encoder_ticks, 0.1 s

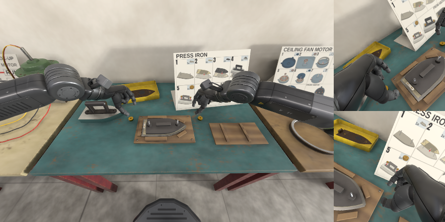R joints 100 53 -86 114 -113 60 -114, 531 -133 106, -3 30 -95, 99 12 0, 19, tips 15 23 125, 15 71 125, 6 43 74, -10 41 66, -21 39 59. L joints 111 61 -94 119 81 -53 54, 497 153 144, -6 -32 -94, -97 26 -3, 31, tips 15 -15 125, 15 -78 126, 6 -44 74, -10 -40 66, -21 -39 60. Torso joints 179. Base. Head 0 37. Camera 164 0 479, 68 0 -73, 0 -100 0
3180,2652,1068,3349,766,2731,753,19,15,23,125,15,71,125,6,43,74,-10,41,66,-21,39,59,3314,2744,980,3399,2969,1443,2665,31,15,-15,125,15,-78,126,6,-44,74,-10,-40,66,-21,-39,60,179,0,0,2048,2048,2471

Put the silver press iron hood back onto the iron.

3180,2693,1075,3324,781,2729,727,19,14,22,125,15,71,125,6,43,74,-10,41,65,-20,38,59,3328,2766,981,3352,2969,1383,2618,32,15,-14,125,16,-79,125,6,-44,74,-10,-41,66,-21,-39,60,179,0,0,2048,2048,2471
